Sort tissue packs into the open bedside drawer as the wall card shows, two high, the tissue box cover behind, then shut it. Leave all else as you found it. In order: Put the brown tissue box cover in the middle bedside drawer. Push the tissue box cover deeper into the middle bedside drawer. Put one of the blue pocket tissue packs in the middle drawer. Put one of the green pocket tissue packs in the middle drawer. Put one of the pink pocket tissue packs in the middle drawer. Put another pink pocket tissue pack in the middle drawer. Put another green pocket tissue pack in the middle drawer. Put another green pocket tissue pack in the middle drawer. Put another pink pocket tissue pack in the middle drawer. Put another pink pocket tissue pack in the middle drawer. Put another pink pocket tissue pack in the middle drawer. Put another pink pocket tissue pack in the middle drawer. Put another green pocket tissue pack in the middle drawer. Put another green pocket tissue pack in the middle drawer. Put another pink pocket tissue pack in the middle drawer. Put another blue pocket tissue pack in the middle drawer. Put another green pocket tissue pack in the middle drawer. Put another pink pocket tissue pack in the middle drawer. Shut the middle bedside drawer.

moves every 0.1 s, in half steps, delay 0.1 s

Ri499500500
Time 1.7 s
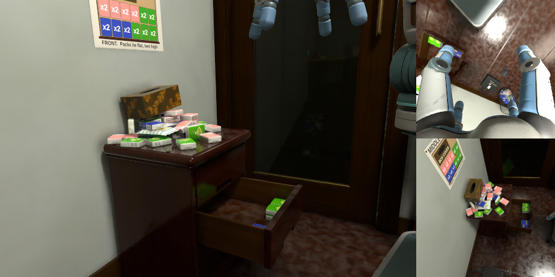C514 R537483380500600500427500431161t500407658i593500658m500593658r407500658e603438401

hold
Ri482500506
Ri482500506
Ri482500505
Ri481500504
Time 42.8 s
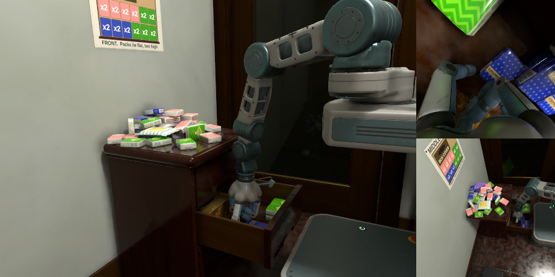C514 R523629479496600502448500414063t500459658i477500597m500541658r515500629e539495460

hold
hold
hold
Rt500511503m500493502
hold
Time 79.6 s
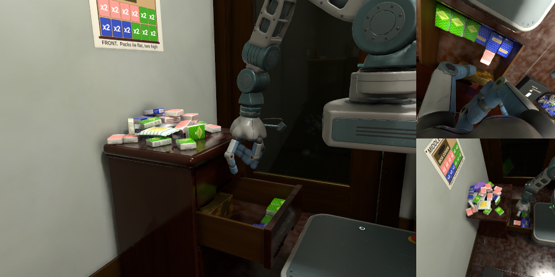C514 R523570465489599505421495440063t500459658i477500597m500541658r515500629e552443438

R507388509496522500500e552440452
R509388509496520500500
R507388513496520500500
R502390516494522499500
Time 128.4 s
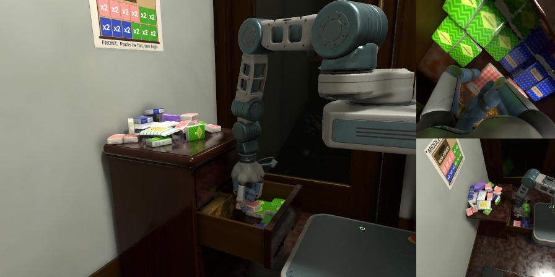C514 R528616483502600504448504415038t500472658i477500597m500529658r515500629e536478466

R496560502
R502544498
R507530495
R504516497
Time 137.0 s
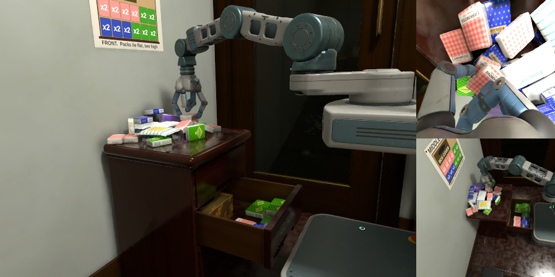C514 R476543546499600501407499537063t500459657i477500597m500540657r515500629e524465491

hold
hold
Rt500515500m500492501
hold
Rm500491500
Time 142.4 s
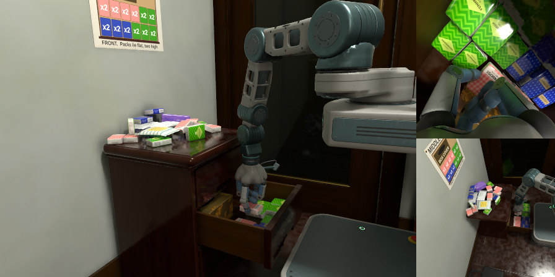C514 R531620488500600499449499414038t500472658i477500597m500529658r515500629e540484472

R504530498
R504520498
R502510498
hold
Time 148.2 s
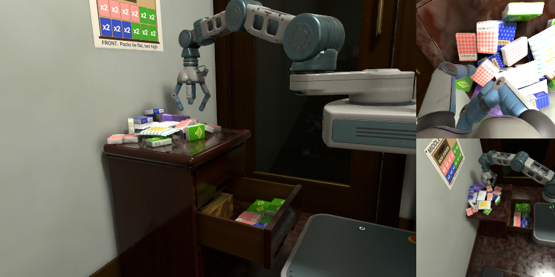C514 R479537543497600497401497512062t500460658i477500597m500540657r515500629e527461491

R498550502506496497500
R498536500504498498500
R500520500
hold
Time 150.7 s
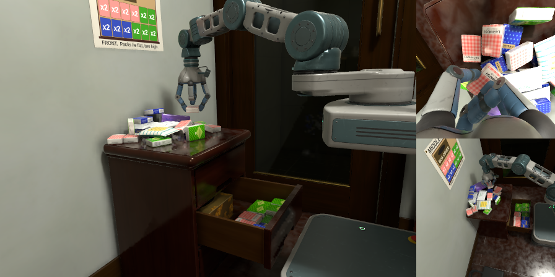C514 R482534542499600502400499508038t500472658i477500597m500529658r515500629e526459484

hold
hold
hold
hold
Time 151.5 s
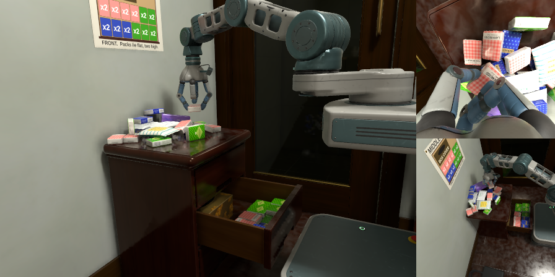C514 R484533539499600502400499506038t500472658i477500597m500529658r515500629e527456481

R559498412500478500500
R561500409500476498500
R564500407500476498500e546456417
R564498405500476498500e548458419
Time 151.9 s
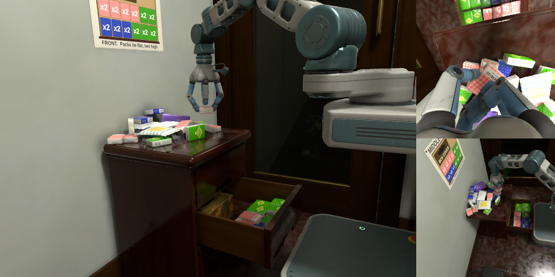C514 R495533522498600502400499491038t500472658i477500597m500529658r515500629e536445464

R564498407498476498500e549458425
R562500407498476498500e549462429
R562506407498476498500
R560512406500474498500
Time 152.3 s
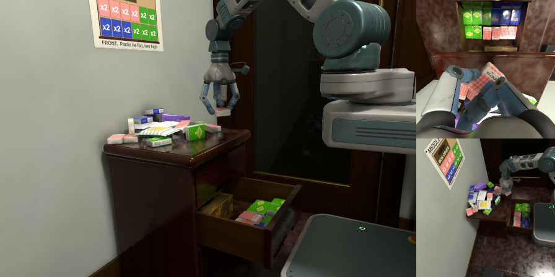C514 R508533502498600502404499473038t500472658i477500597m500529658r515500629e547436448

R555528410500472498500
R549542411500470498500
R540562420498468498500
R528578433498468498500
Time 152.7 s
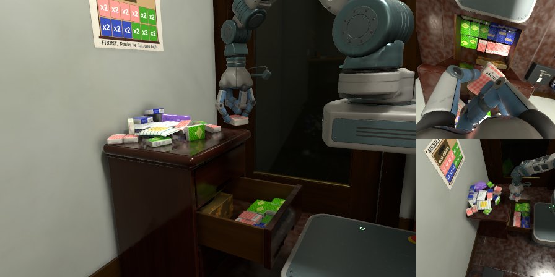C514 R520539482498600502411499454038t500472658i477500597m500529658r515500629e556431435

R516594448500470498500e490530503
R505602460500472500500e480548516
R497606471500474500500e464556528
R490608481500476500500e456562533
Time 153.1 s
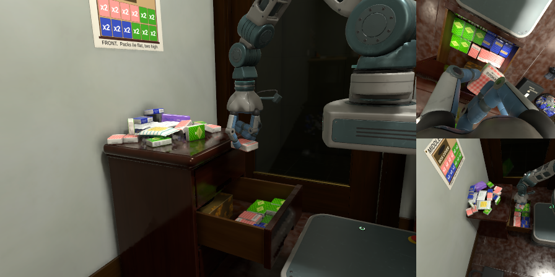C514 R524558470498600501424500435038t500472658i477500597m500529658r515500629e555437436

R486610484500476500500e456570531
R486608486502476500500e456578527
R486608486502476500500e457586525
R485608488502478500500
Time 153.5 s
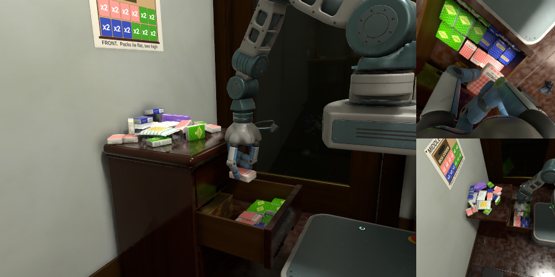C514 R522581467499600501437500423038t500472658i477500597m500529658r515500629e545452442

R483606492500482502500
R482600500500488502500
R483592506502494502500
R485584508
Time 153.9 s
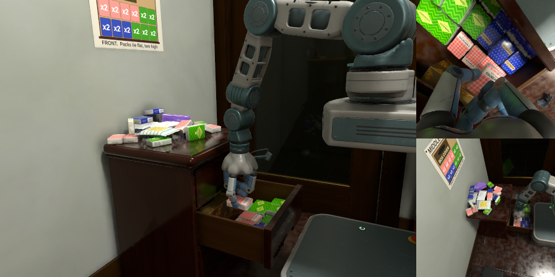C514 R519604465499600500448499415038t500472658i477500597m500529658r515500629e537470448

R489572505
R496558502
R502542500e500542498
R506530497
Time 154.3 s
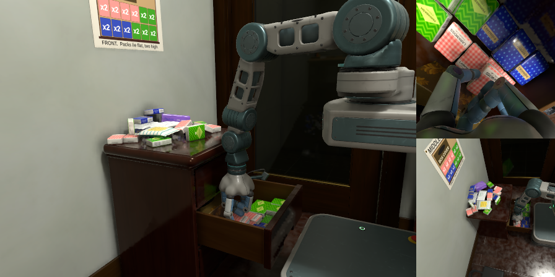C514 R516619466499600501448500414038t500472658i477500597m500529658r515500629e532485451

hold
R502504500
hold
R500500500
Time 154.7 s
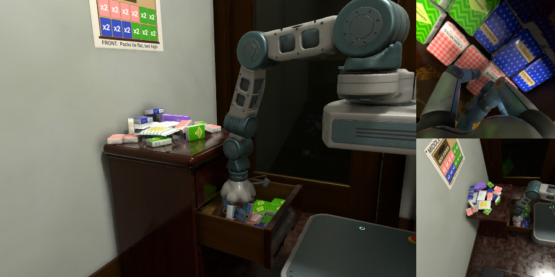C514 R517623465498600501448500415038t500472658i477500597m500529658r515500629e533489450

hold
Rt500487499m500508499
hold
Rm500508499
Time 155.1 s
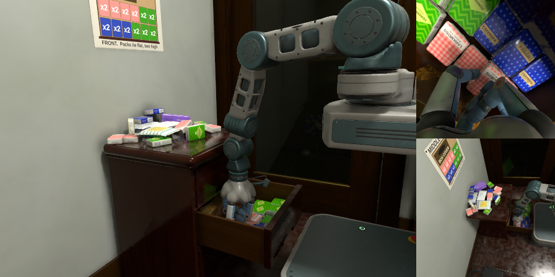C514 R517623465498600501448500415041t500470658i477500597m500530658r515500629e533489450

Rm500508500
hold
hold
hold
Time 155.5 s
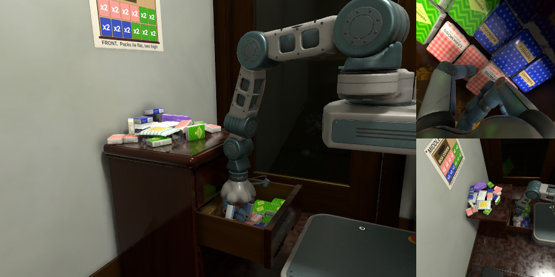C514 R517623465498600501448500415061t500459657i477500597m500540658r515500629e533489450

hold
Rm500502500
hold
Rm500503499
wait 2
R500486498498504500500m500502500
R504466497496510500500m500503501
R509436493494520501500m500503502
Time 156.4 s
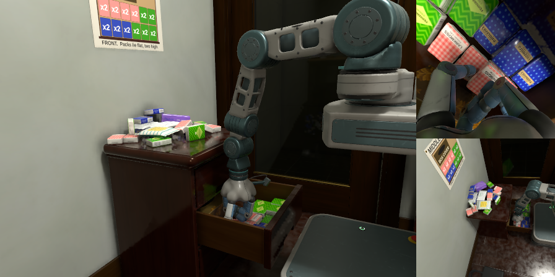C514 R518621465498600500446499416063t500459657i477500597m500541657r515500629e533488451

R513414492492528501500m500502502
R515398494490534501500m500499501
R515392496488536499500m500498499
R514390500486538498500m500498499e541410493
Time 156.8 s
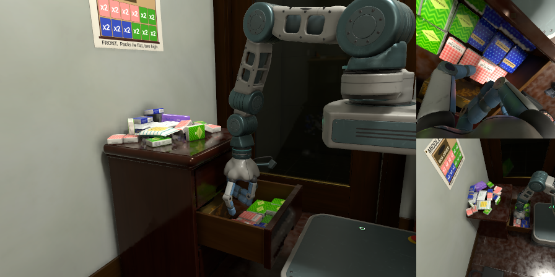C514 R520603464496600495430494429065t500459657i477500597m500543659r515500629e537472451

R515390506486538500500m500498499e549414492
R515390512486538500500
R514390516486536500500
R512388518488536501500
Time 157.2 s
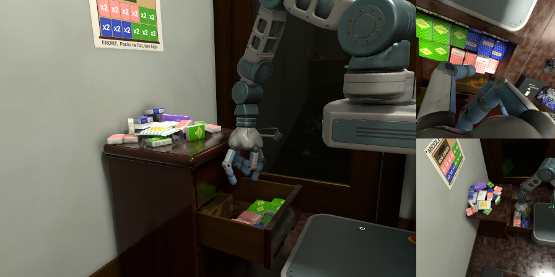C514 R523580465494599488414488451063t500459657i477500597m500541657r515500629e547453449

R512390518488538501500
R512392520486538498500
R510394521486538500500e541450481
R505402527486536500500e536460482
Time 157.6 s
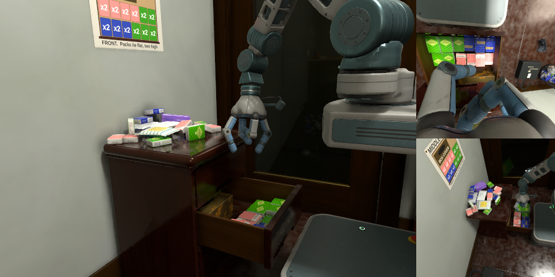C514 R525556468489598482404485477063t500459657i477500597m500541657r515500629e556437445

R500410532486536500500
R495424544486538500500
R488434553488538501500
R480446562488536501500
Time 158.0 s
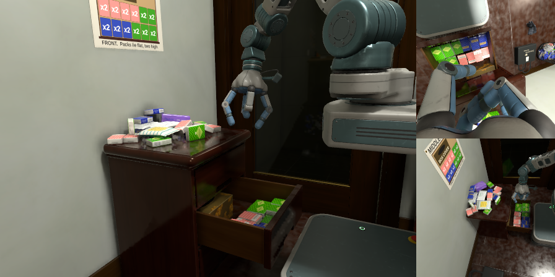C514 R525539475483596478401484505063t500459657i477500597m500541657r515500629e562429442

R474458569486536500500
R466472581486538502500
R459482588488538503500
R454490595490538503500
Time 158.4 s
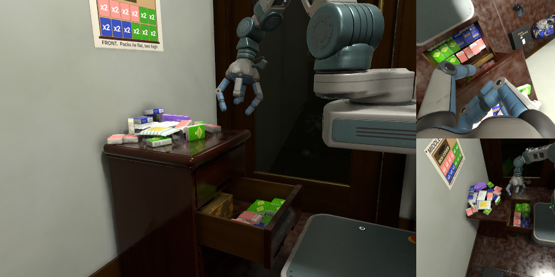C514 R519530490476594475407485533063t500459657i477500597m500541657r515500629e560430452

R452498599488538503500
R449502603488538503500
R449502603490538503500
R450500599490536503500
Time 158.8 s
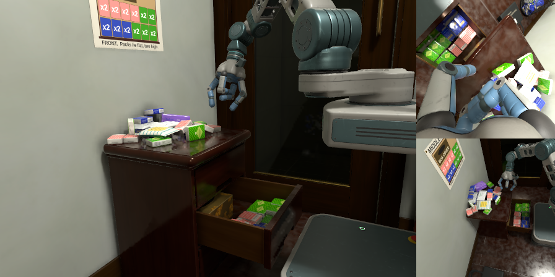C514 R508530511469592474419489557063t500459657i477500597m500541657r515500629e555436471

R455500591492534503500
R466502568494526503500
R479500544496516503500
R489500523498508502500
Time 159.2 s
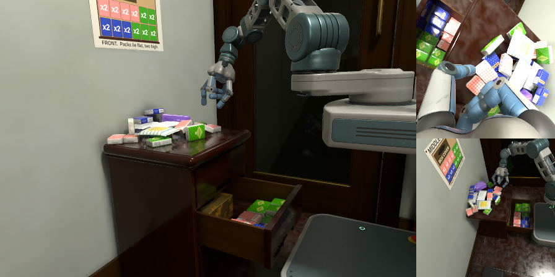C514 R500530527464590476433493574063t500459657i477500597m500541657r515500629e552442487

R497500508500504502500
R498500500
hold
hold
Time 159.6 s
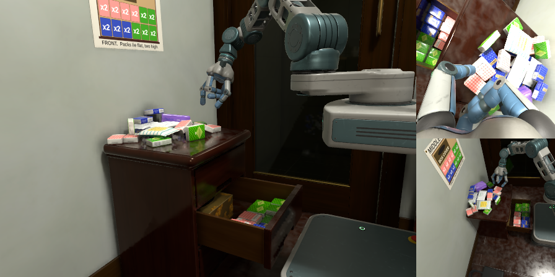C514 R499530528462590476435492575063t500459657i477500597m500541657r515500629e552443490

Rt500491500m500508500
hold
hold
hold
hold
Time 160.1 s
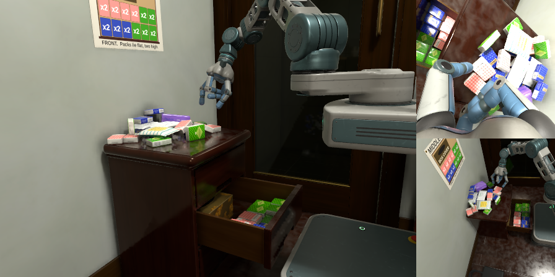C514 R499530528462589476435492575078t500451657i477500597m500548657r515500629e552443490

hold
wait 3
R494514497
R489530493e490520497
R478552485
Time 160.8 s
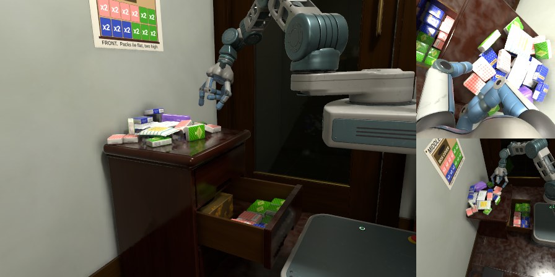C514 R498532528462589476435492575080t500450657i477500597m500549657r515500629e551443490

R472568483502500500500
R472570483
R476556485
R481542488
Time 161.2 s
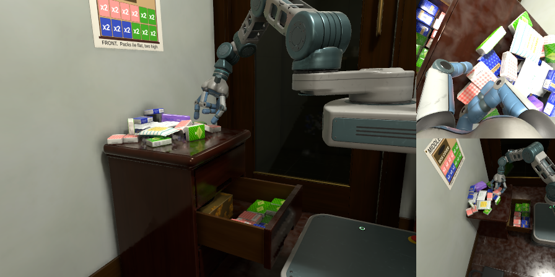C514 R493545525462589476434492575080t500450657i477500597m500549657r515500629e547450490

R487530490
R495516495
hold
hold
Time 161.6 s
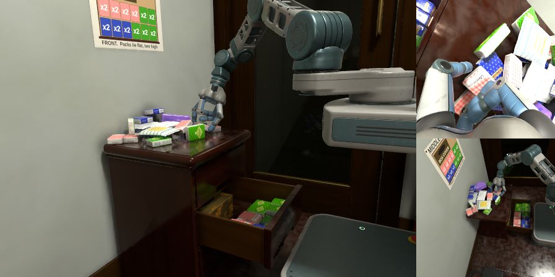C514 R490550523462590477435492575080t500450657i477500597m500549657r515500629e545453490

hold
Rt500513500m500489500
hold
Rm500489500
hold
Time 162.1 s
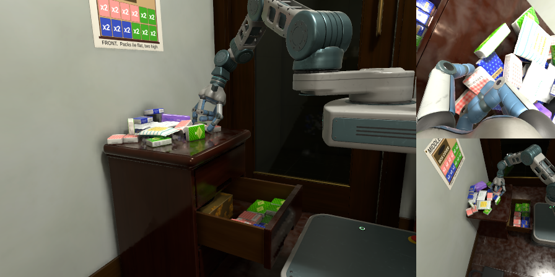C514 R490550523462590477435492575065t500459658i477500597m500543658r515500629e545453490

hold
hold
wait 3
R500486500
R502468498
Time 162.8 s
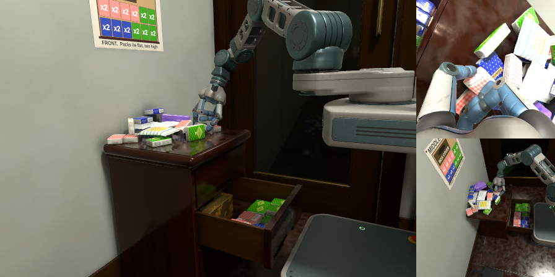C514 R490550523462590477435492575058t500462658i477500597m500539658r515500629e545453490

R509448495
R515438492
R517444490
R515462490
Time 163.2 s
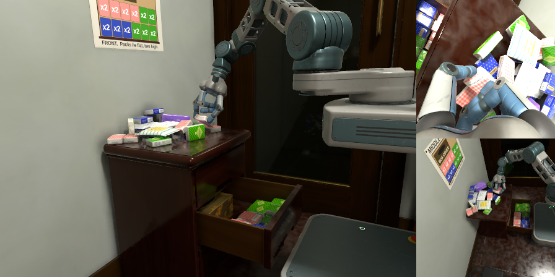C514 R492541522462590477435491575058t500462658i477500597m500539658r515500629e547447487

R509482493
hold
hold
hold
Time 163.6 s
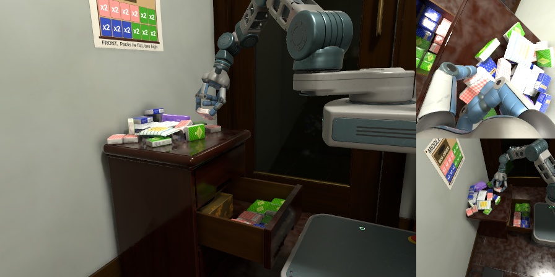C514 R494535521462590477435492575058t500462658i477500597m500539658r515500629e548443484

R511500489502498500500e506500485
R525500473502496498500
R547498447505494495500
R563500429507492493500
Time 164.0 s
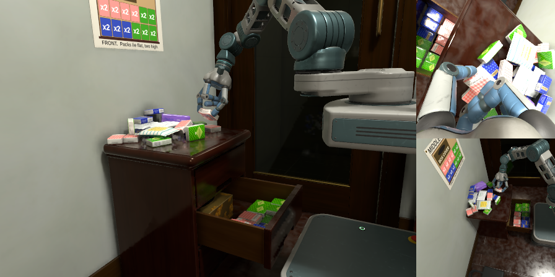C514 R497536518463590477434491574058t500462658i477500597m500539658r515500629e550443481

R573500416509490491500
R577504415509490489500
R577512413510490487500
R573524414510488485500
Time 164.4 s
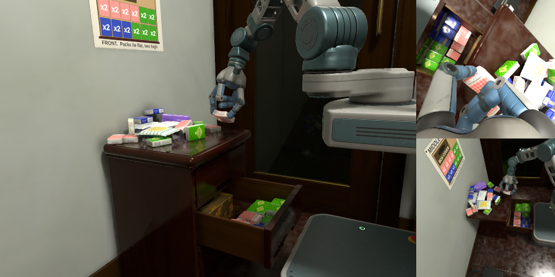C514 R511536502468593481429490569058t500462658i477500597m500539658r515500629e556434464

R566544419510486485500e520488432
R557564426512486485500
R544584439512486485500
R530598453512488485500
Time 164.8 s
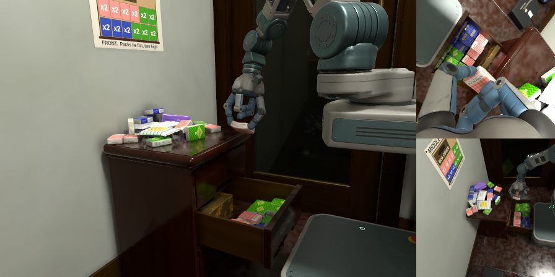C514 R525545485478597486422491562058t500462658i477500597m500539658r515500629e560431450

R516606468512488485500
R503610476512488487500
R496614485511490489500e452572530
R491614491509492491500e452580528
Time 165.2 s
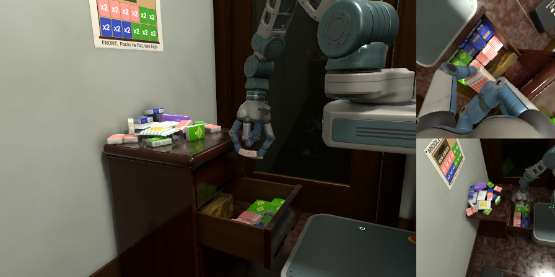C514 R529567478488599492416494554058t500462658i477500597m500539658r515500629e554439453

R489614493509490491500
R489614495511490491500
R488610497509492493500
R486606500507496495500
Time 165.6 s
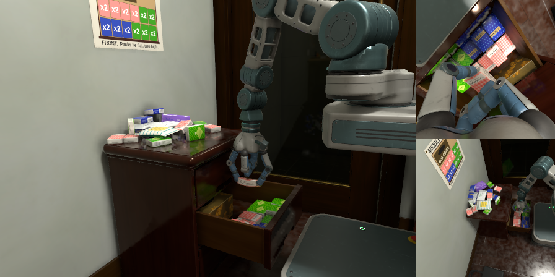C514 R528591476495600498412497547058t500462658i477500597m500539658r515500629e543457460

R485598504504498497500
R485588504
R489576505
R496564502
